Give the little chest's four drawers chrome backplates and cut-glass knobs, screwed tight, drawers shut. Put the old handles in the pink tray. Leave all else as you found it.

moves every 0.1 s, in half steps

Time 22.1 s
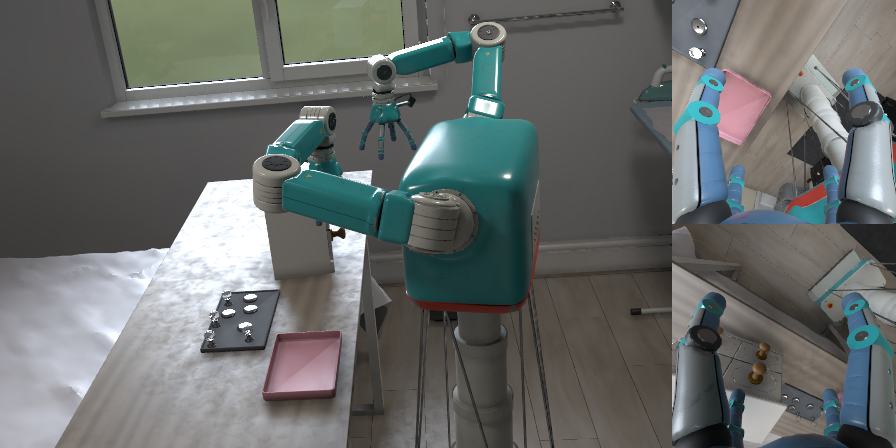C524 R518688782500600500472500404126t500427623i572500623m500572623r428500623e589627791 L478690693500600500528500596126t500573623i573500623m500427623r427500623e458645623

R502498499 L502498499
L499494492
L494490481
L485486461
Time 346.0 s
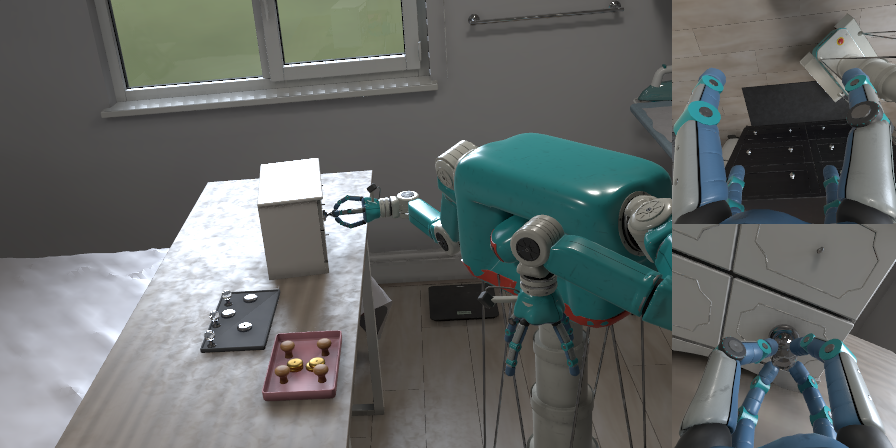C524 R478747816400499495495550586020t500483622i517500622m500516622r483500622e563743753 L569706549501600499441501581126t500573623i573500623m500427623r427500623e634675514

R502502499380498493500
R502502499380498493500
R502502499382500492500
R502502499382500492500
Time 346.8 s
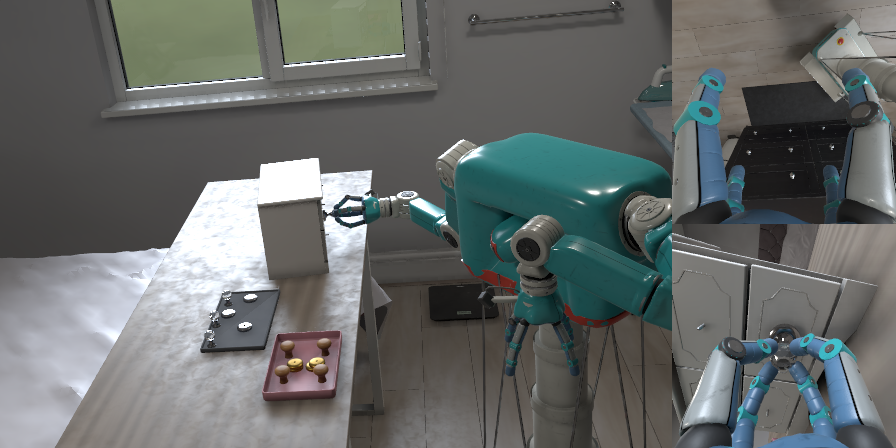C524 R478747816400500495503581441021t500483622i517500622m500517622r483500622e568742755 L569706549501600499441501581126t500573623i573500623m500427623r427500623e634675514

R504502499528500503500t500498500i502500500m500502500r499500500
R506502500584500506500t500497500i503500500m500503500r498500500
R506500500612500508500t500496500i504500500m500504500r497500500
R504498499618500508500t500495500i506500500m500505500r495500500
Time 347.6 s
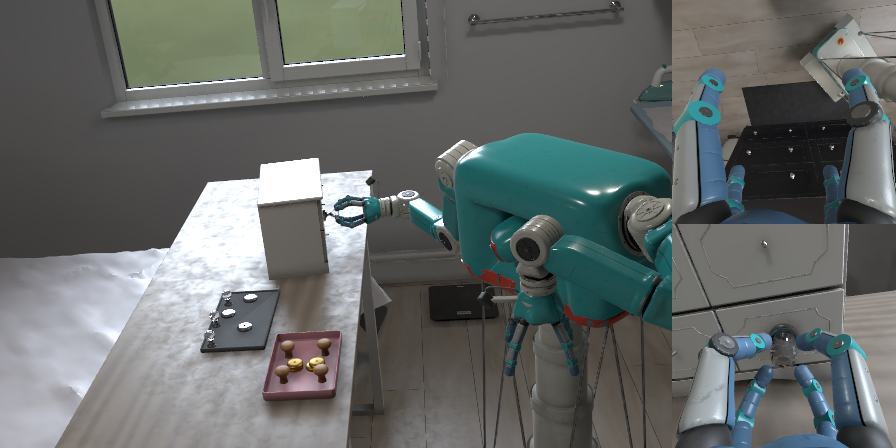C524 R479747816400500494496574567036t500475623i524500623m500524623r476500623e565743753 L568706549501600499441501581126t500573623i573500623m500427623r427500623e634675514

R504500499619500510500
R502502499619500510500
R502500499618502508500
R504500501618502508500
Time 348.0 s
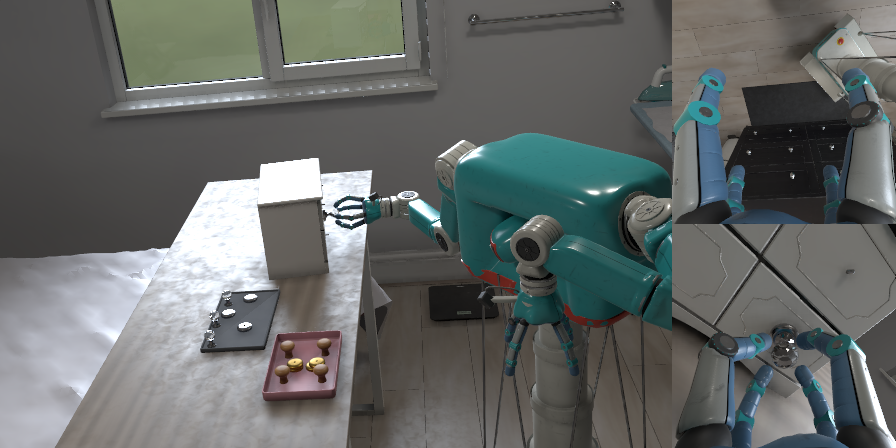C524 R479747816400499495495494600036t500475623i525500623m500525623r475500623e563744752 L568706549501600499441501581126t500573623i573500623m500427623r427500623e634675514

R504500501618500508500
R503500501618500508500i498500500m500498500r502500500
R502500499618502508500t500501500i496500499m500497499r504500499
R504502499616502508500t500500501i498500500m500499500r502500500
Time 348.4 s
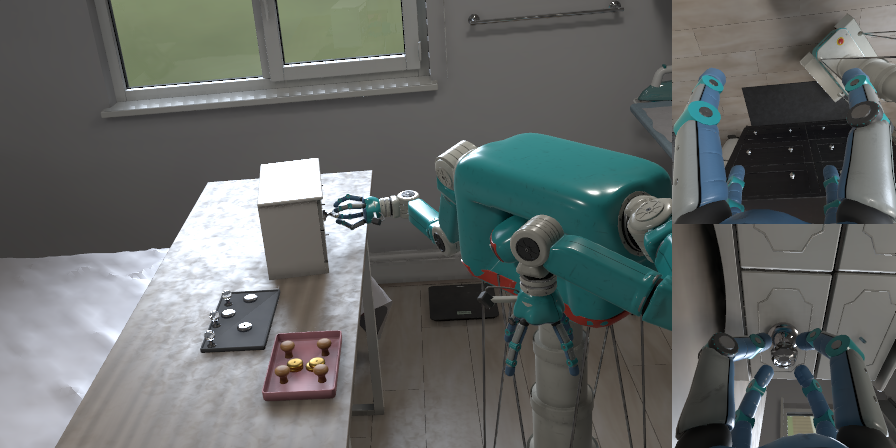C524 R479747816400500495497419559035t500475623i524500623m500524623r476500623e561744752 L568706549501600499441501581126t500573623i573500623m500427623r427500623e634675514

R504502499582500507500t500508501i495500500m500495500r506500500
R502500499535500503500t500510500i495500500
Rt500506500i495500500m500495500r505500500
Rt500504500i494500500m500495500r505500500
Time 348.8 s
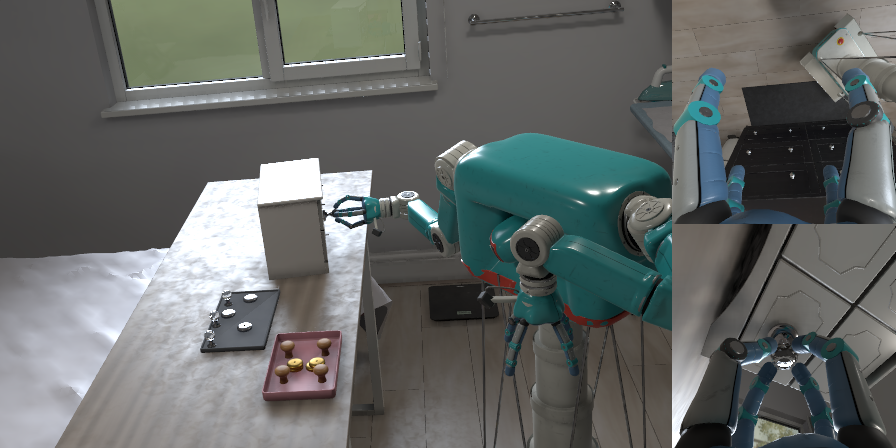C524 R479747816400499494499403525024t500482624i519500623m500520623r481500624e561744752 L568706549501600499441501581126t500573623i573500623m500427623r427500623e634675514

Rt500503499i498500499m500498499r503500499
Rt500507496i493500496m500493496r508500496
Rt500511494i487500493m500487493r514500492
R502500499500500500500t500516491i479500488m500479488r521500487
Rt500520488i474500483m500474484r527500482
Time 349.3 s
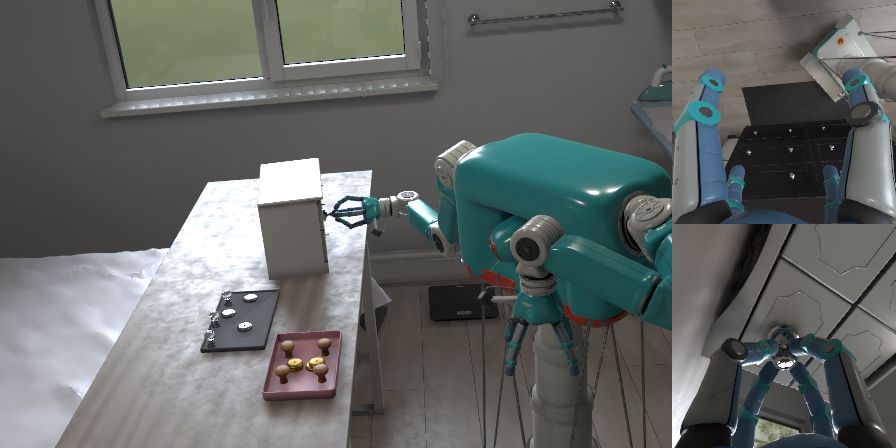C524 R478747816400500494499403525020t500484623i516500622m500517622r484500622e561744752 L569706549501600499441501581126t500573623i573500623m500427623r427500623e634675514

R502500499485500499500r526500483
R500500500463500497500
R500500500451500497500i475500484
R500500500449500498500e473500500
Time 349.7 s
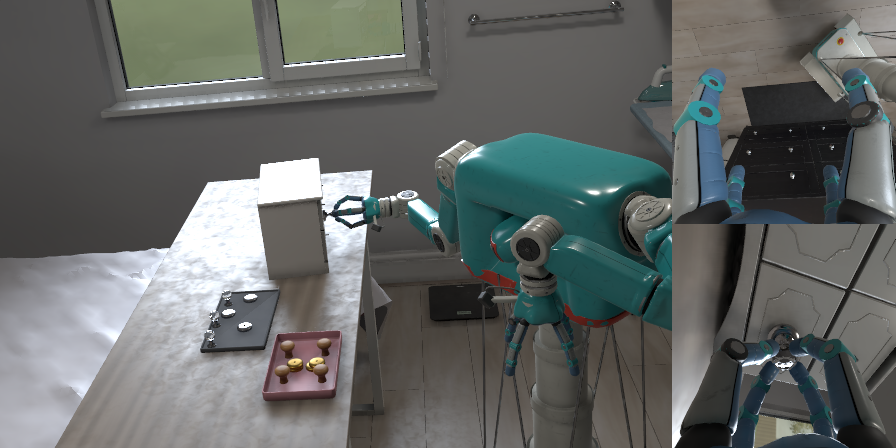C524 R478747816400500494497411546019t500484622i516500622m500517622r484500622e561744752 L569706549501600499441501581126t500573623i573500623m500427623r427500623e634675514

R500500500449500498500
R500500500447500498500
R500500500446500496500
R500500500446500496500
